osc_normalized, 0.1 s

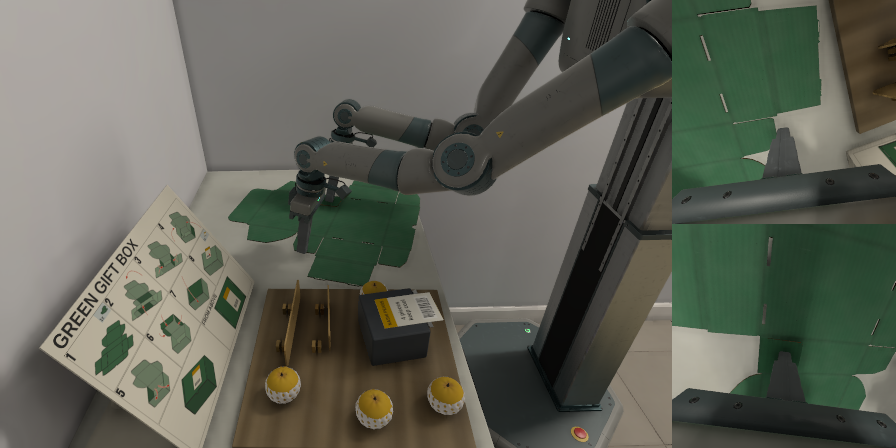R 647 -231 23, 21 11 -97, 27 95 17, 0. L 718 25 27, 16 1 -99, 28 96 6, 0. Base. Camera 635 897 689, 0 -83 -56, -100 1 -1

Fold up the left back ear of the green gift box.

[0.000, 0.000, 0.000, 0.000, 0.000, 0.000, 1.00, 0.000, 0.002, -0.002, 0.000, 0.000, 0.000, 1.00, 0.000, 0.000, 0.000]
